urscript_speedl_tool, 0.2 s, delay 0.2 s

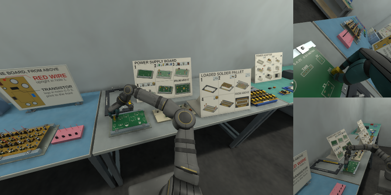R -203 481 438, -9 100 -1, -96 -8 -26, 0, tips 13 30 105, 13 49 106, 5 37 54. Base. Camera 528, 0 60 80, 100 0 0

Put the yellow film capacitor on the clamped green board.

speedl(in_tool([0.001, 0.000, 0.014, 0.00, 0.00, 0.00]), a=5)
rq_move(255)
set_thumb([0.000, 0.000, 0.000])
set_index([0.000, 0.000, 0.000])
set_middle([0.000, 0.000, 0.000])
set_base([0.000, 0.000, 0.00])
